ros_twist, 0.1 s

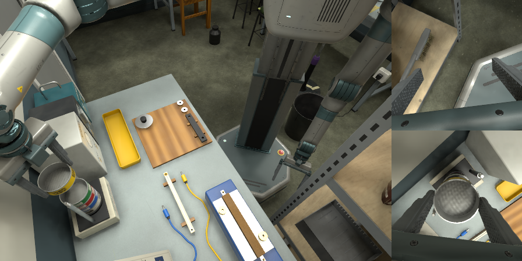R 698 -571 1137, 0 -7 -100, -99 10 0, 81. L 239 188 459, 46 -12 -88, -22 -97 1, 128. Base. Camera 827 -157 1667, -55 -16 -82, -26 97 -2

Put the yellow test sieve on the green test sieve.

right_twist: {linear: {x: 0.001, y: -0.002, z: -0.145}, angular: {x: 0.00, y: 0.00, z: 0.00}}
right_gripper: {position: 0.070}
left_twist: {linear: {x: 0.000, y: 0.000, z: 0.000}, angular: {x: 0.00, y: 0.00, z: 0.00}}
left_gripper: {position: 0.128}
cmd_vel: {linear: {x: 0.000, y: 0.000}, angular: {z: 0.00}}
